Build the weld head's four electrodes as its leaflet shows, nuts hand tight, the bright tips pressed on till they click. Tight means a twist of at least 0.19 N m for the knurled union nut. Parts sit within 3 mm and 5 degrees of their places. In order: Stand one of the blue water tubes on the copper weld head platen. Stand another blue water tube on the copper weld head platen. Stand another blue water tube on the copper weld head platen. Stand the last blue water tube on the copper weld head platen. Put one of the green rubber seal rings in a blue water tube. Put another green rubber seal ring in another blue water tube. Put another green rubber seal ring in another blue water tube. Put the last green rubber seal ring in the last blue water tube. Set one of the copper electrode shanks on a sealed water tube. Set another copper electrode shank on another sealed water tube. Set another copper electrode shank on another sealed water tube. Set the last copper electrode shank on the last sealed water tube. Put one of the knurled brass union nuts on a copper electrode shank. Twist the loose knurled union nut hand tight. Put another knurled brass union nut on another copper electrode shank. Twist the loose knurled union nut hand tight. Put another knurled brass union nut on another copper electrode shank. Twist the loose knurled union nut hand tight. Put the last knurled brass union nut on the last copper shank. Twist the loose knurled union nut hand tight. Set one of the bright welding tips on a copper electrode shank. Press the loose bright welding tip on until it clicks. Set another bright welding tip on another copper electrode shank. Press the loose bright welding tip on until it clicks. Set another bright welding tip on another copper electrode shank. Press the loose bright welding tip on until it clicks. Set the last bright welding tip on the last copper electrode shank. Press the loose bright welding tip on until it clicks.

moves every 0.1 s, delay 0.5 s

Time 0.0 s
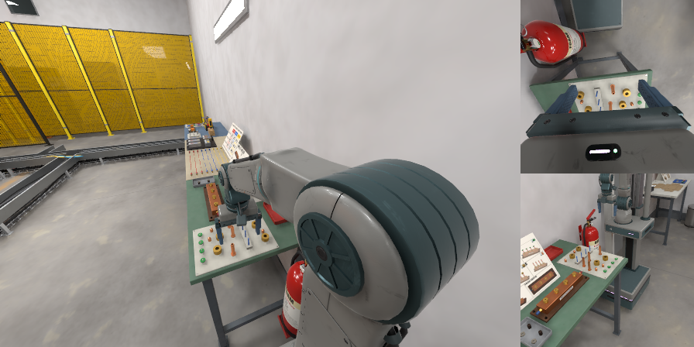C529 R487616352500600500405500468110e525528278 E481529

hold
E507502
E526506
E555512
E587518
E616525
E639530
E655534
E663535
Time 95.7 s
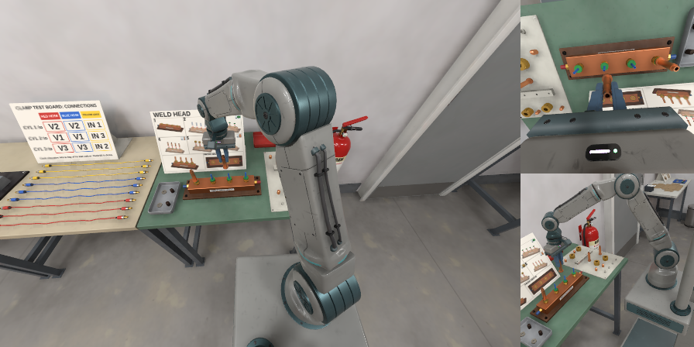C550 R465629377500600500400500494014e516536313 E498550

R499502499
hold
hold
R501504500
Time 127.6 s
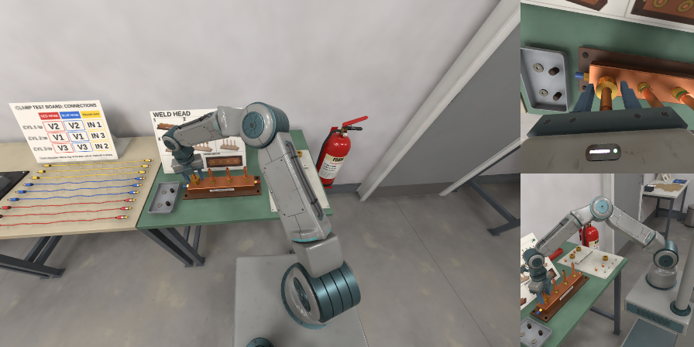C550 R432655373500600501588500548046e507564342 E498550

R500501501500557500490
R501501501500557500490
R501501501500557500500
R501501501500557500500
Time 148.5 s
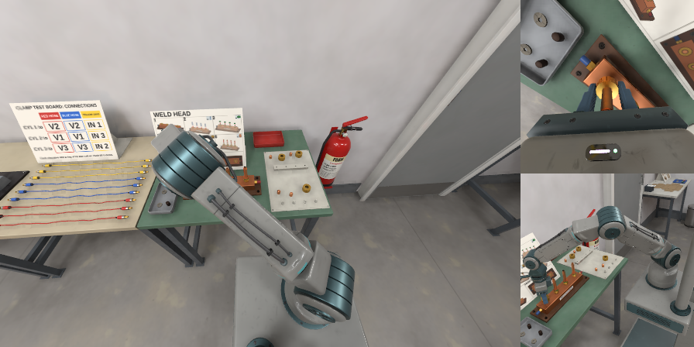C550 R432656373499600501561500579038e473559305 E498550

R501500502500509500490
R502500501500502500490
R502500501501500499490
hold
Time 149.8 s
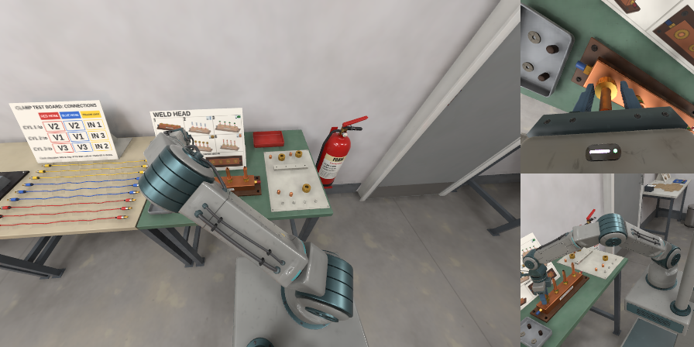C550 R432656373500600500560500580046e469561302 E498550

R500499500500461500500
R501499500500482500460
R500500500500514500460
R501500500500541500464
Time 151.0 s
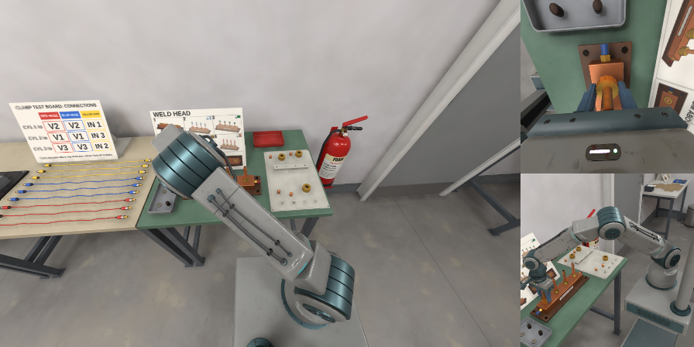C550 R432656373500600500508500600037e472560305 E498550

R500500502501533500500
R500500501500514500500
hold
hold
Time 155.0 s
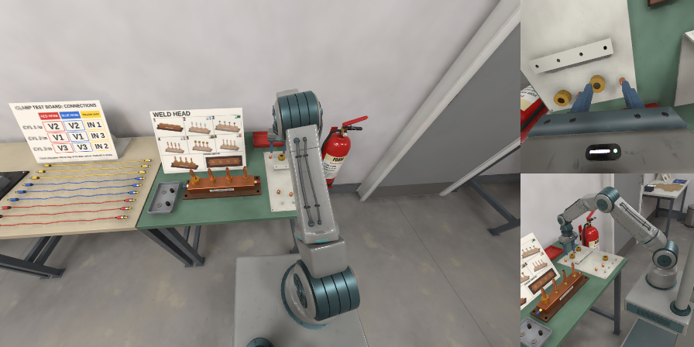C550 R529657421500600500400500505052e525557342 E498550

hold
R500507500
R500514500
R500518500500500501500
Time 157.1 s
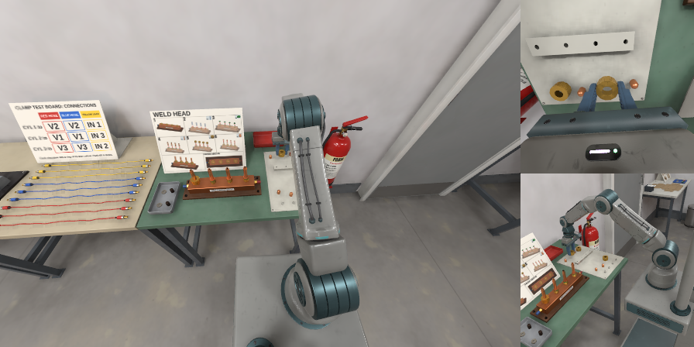C550 R532658422500600501401500484036e528557342 E498550

R458480472500446500500
R457481472500445500500
R457482472499444500500
R457482472499444500500
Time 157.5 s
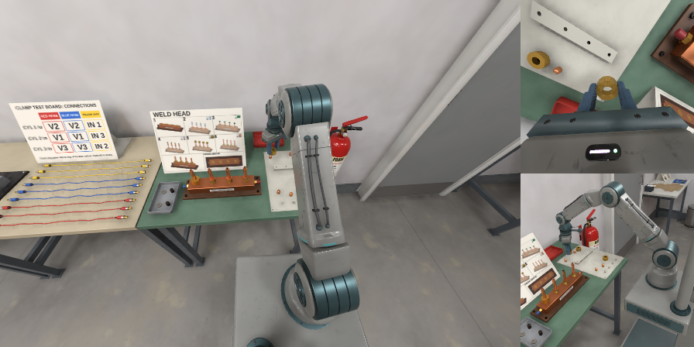C550 R516648412500600501435500424036e527548333 E498550

R457483472500445500500
R457484472500445500500
R457485472500444500500
R457486472500444500500
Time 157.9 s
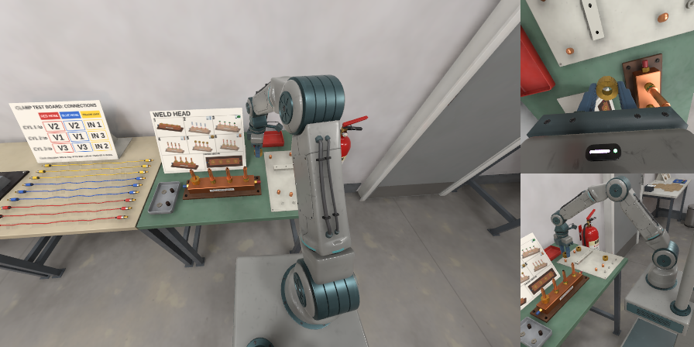C550 R497640400500600501511501401036e526541326 E498550

R457488472500445501500e492499496
R458490473500446500500e490501498
R462493476500451500500
R469497480500460500500
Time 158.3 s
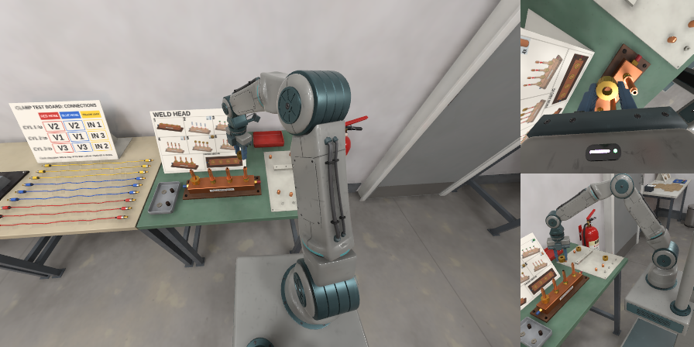C550 R481634390500600501574500433036e525539323 E498550

R479501487500473501500
R488504492499485501500
R495504496499493500500
R499501499500498500500
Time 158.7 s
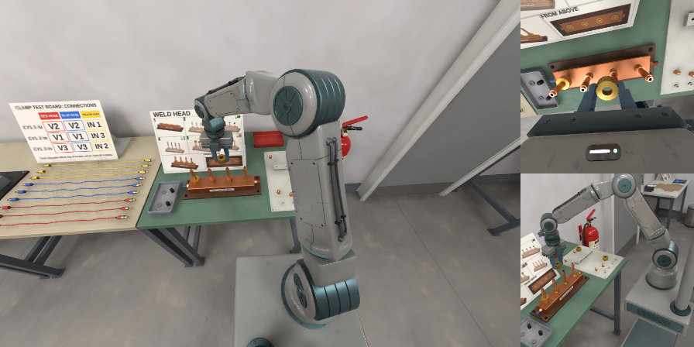C550 R463629378500600501600500508036e522539321 E498550

hold
hold
R497509506
R494519511
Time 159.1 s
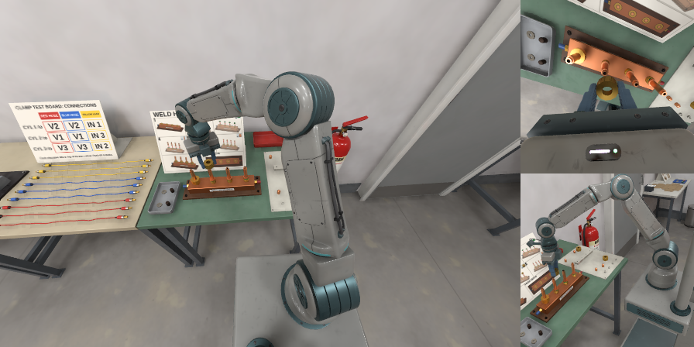C550 R453629371500600500586500551036e520541323 E498550

R495526510
R498525504
R500521500
R500517499
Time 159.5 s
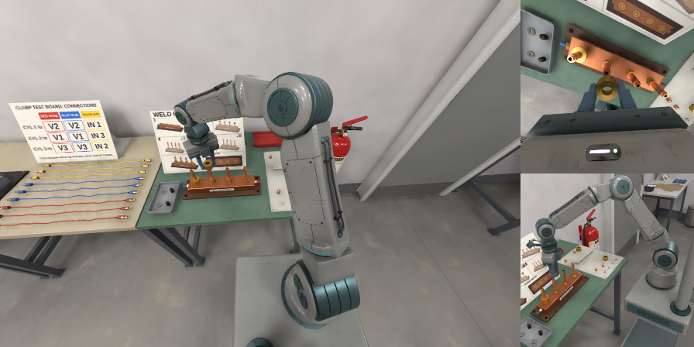C550 R452629371500600501586500551036e520541323 E498550

R500509500
R501504499500500500465
R501504500
hold
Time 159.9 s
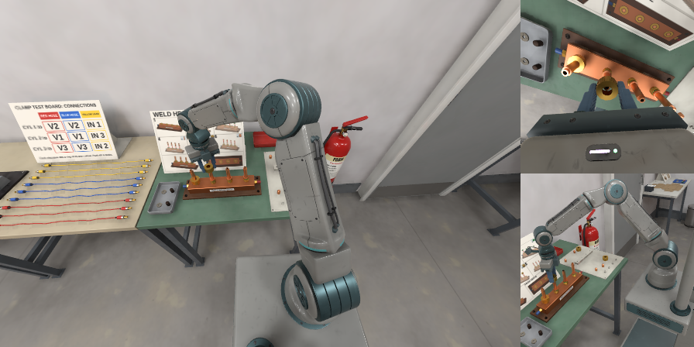C550 R451640375500600501586500551036e517546329 E498550

hold
hold
R501500500
R501497500
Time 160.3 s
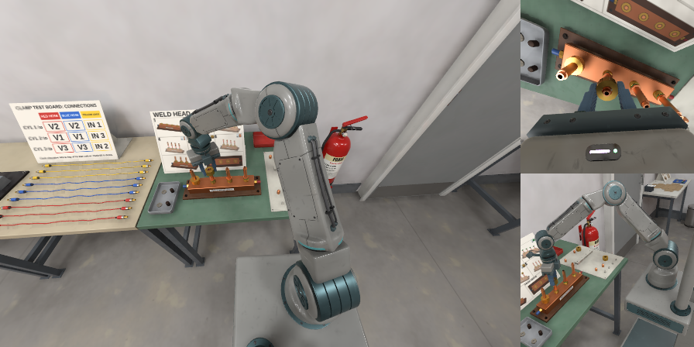C550 R450643375499600501586500551035e516547330 E498550

R501497499
R501498498
R500502499
R500505500
hold
R501505499
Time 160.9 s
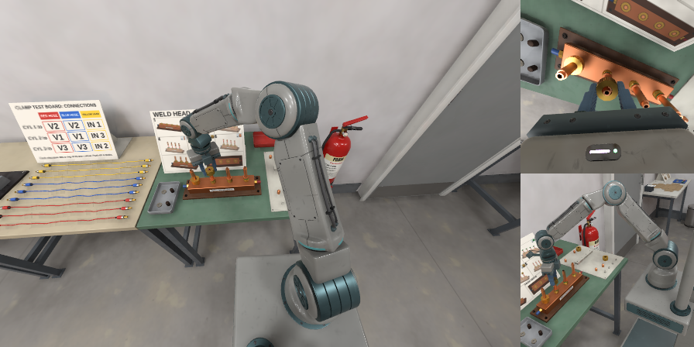C550 R451642374500600501586500551035e517546329 E498550

hold
hold
R500501500
R500497500
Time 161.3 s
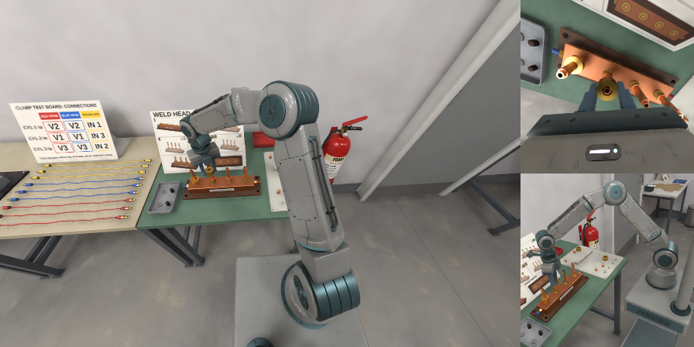C550 R451642374499600501586500551035e516546329 E498550

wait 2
R500503500
R500507501
hold
R500501500
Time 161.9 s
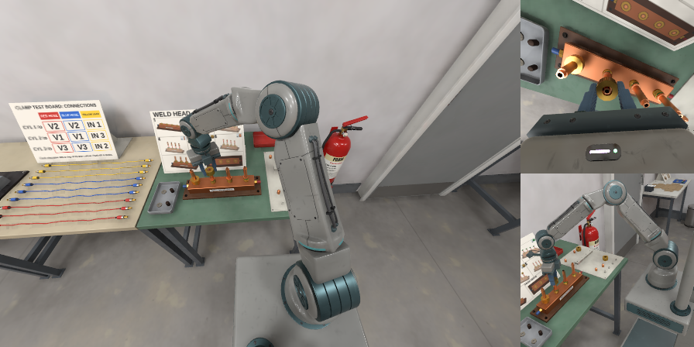C550 R451642374500600501586500551035e517546329 E498550

hold
hold
R500518500
R500533501
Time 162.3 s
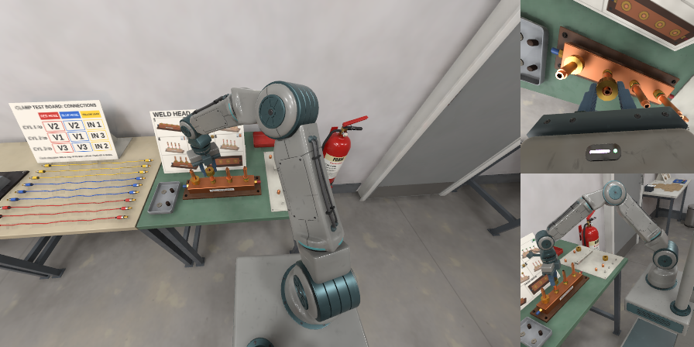C550 R451643374500600501586500551035e517547329 E498550

R500530501
R500515500500504500500
R501505499501523500500
R501502500500544500500
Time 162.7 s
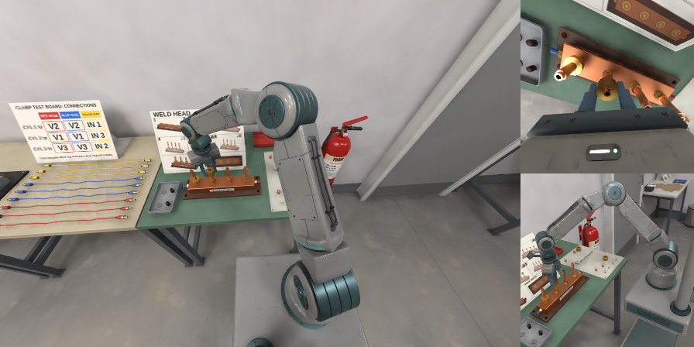C550 R451644374499600501586500551035e516547330 E498550

R501502499499555500500
R501502499499557500500
R501503499499557500500
R501503499499557500500e483497487
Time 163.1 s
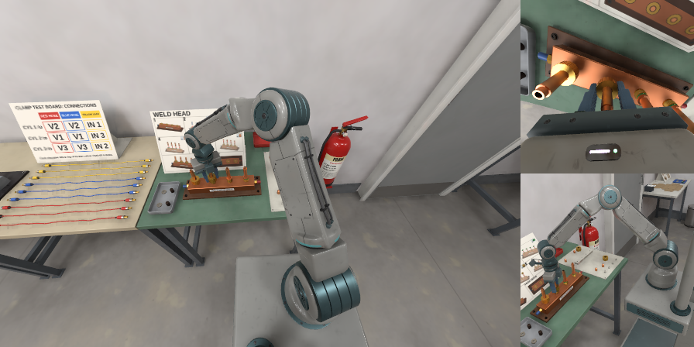C550 R450654375499600501589500546035e514551333 E498550

R501503500499558500500
R500503500500558500500
R500503500500557500500
R500503500500557500500
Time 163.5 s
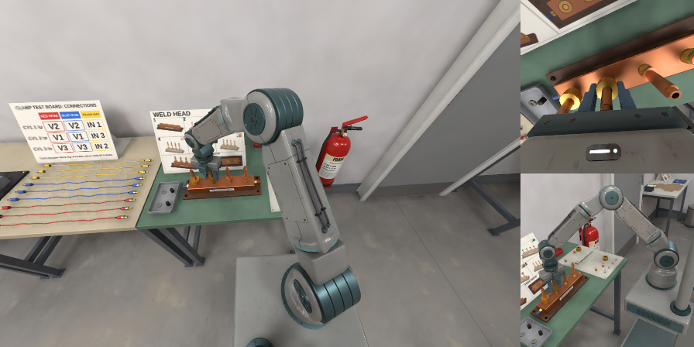C550 R451654375500600501592501460035e508548327 E498550

R500503500500558501500
R500503500500558501500
R500503500500557501500
R500503501500557501500
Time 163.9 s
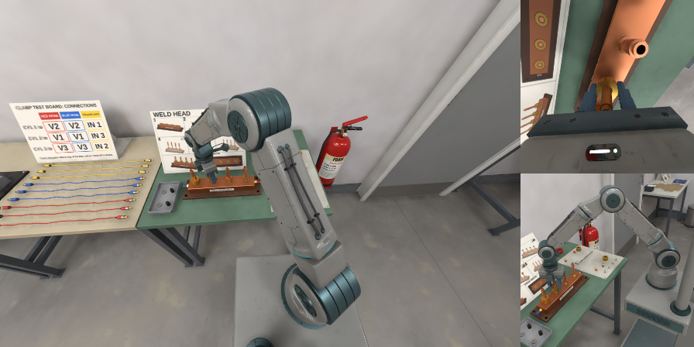C550 R451654375500600501532501405035e501547322 E498550

R500503501501557500500
R500503501501558500500
R501503501501558500500
R501503501501557501500e483504488
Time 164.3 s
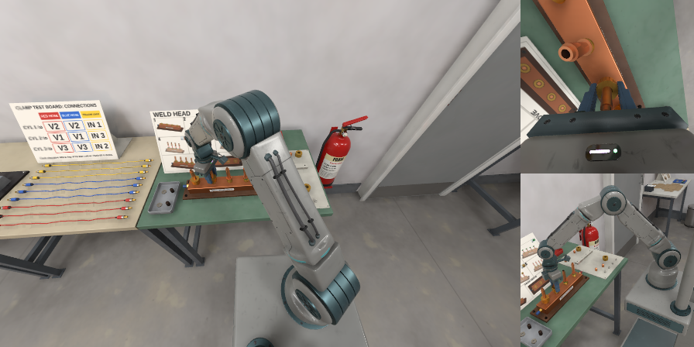C550 R451654375500600501460501409035e497547319 E498550

R501503501501557500500
R501503501501558500500
R501503501500558500500
R501503501500557500500
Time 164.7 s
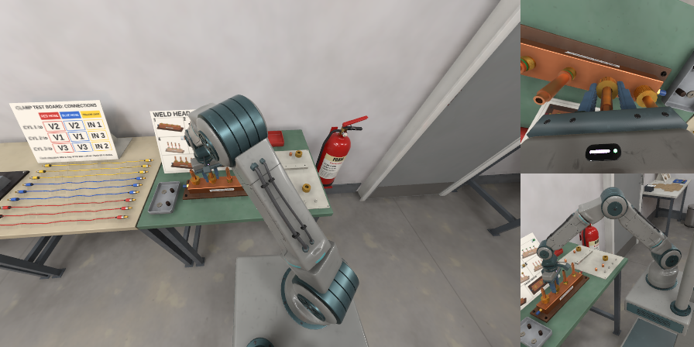C550 R451654375500600501405500469035e492547314 E498550

R502503501501557499500
R502503501501555499500
R502503501500540499500
R502504501500519499511
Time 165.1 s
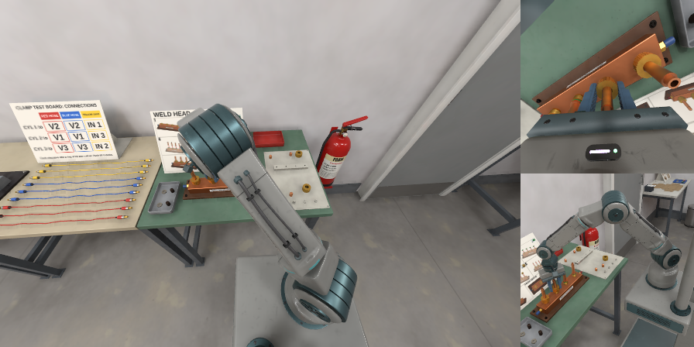C550 R450654374499600500419499559035e485549308 E498550

R502504501500487499500
R502504501500460499500
R501500501500446500500
R500499499500443500500e512494509
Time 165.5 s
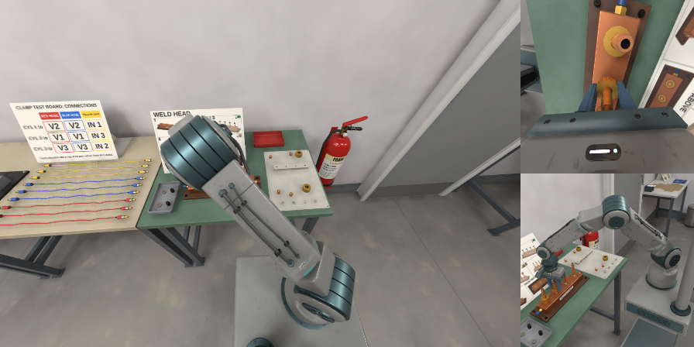C550 R450654375499600501475499597035e480551305 E498550

R500499499500444499500
R500500500500444499500
R500499501500443500500
R500499500499443500500
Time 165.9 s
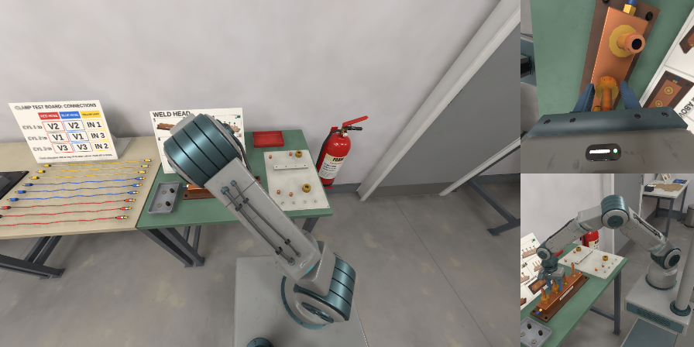C550 R451655375500600501447499585046e481551305 E498550

R500500499499444500500
R500500500500444500500
R500500500500444500500
R500499500500443500500
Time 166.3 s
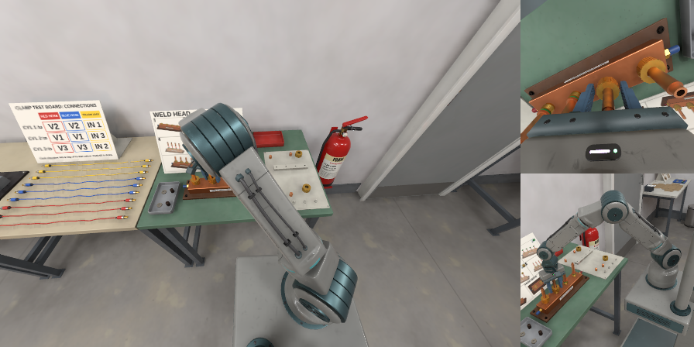C550 R451655375500600501402500518046e487549310 E498550

R500500500500443499500e511500509
R500500500500444499500
R500500499500444500500
R500499500500444500500
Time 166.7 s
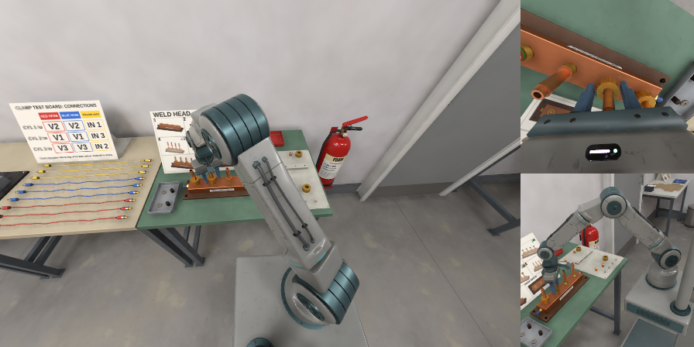C550 R451655375500600501421500439046e493547315 E498550

R501499500500443500500
R500500500499443500500
R500501500500444500500
R500500500500444500500e510503510
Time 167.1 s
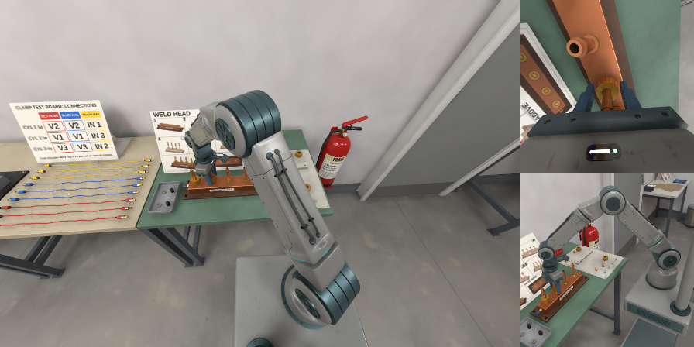C550 R451655375500600501493501400046e498547319 E498550

R500500499500443499500
R500500500500443499500
R500500501500444500500
R500499500500447500500
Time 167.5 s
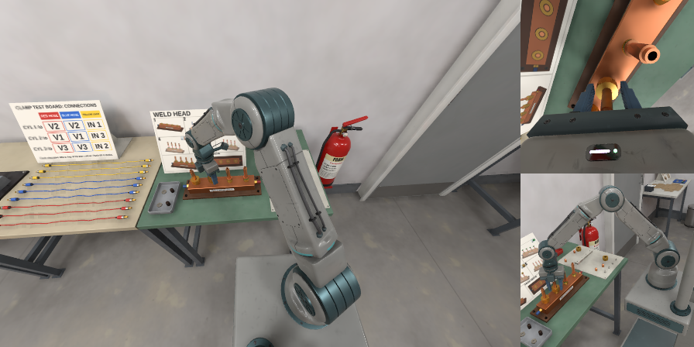C550 R451655375500600501576501435046e506548326 E498550

R500500499500461500500
R500500500500481500460
R500500500500514500460
R500500500500542501461
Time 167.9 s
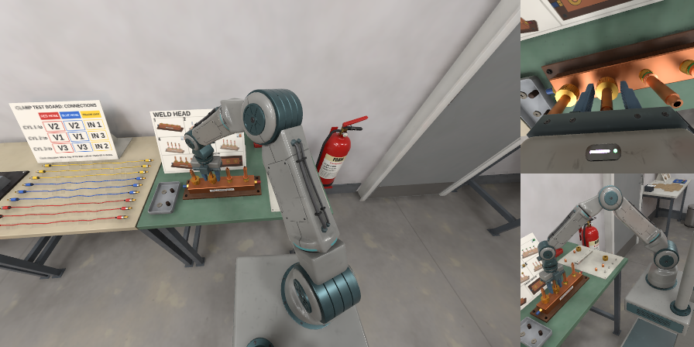C550 R451655375500600501600500503046e509549329 E498550

R500500500500555501500
R501500500500557500500
R501500500500556500500
R501500500500556501500
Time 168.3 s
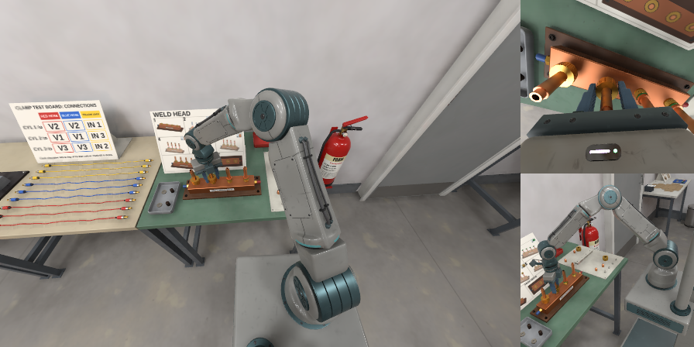C550 R451655374500600501592499539037e513551332 E498550

R501500500500557501500
R501500500500557500500e484497486
R501500500500557500500
R501500500501557500500
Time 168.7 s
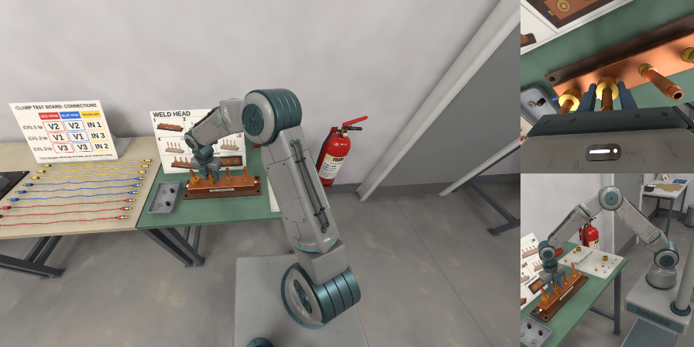C550 R451655375500600501595500469037e509549329 E498550

R501500500501556500500
R501500500501556500500
R501500500501557500500
R501500500501557500500
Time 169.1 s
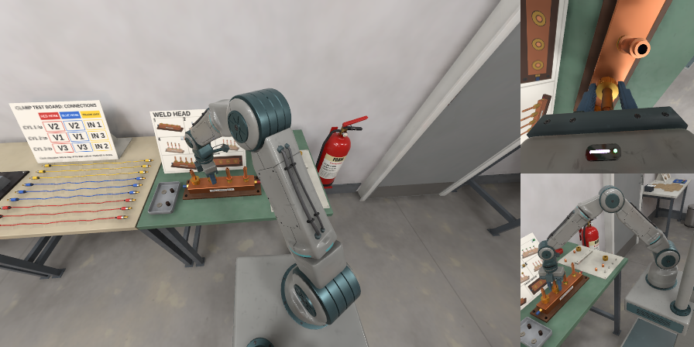C550 R451655374500600500541500409037e503548324 E498550

R501500500501557500500
R501500500501556500500
R501500500501556500500
R501500501501557500500
